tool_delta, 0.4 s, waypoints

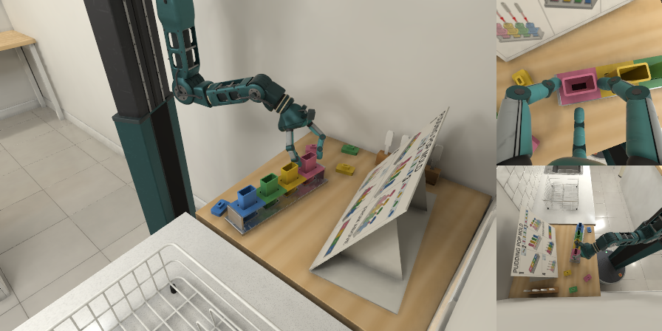R 139 558 798, 24 85 -46, -97 25 -4, 63, tips 0 -41 153, 35 20 152, -33 19 152. Base. Camera 1549, -3 59 81, 100 5 0

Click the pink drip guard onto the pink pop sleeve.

R498484462500491486478t500511498i488492497m512493498 B500500500
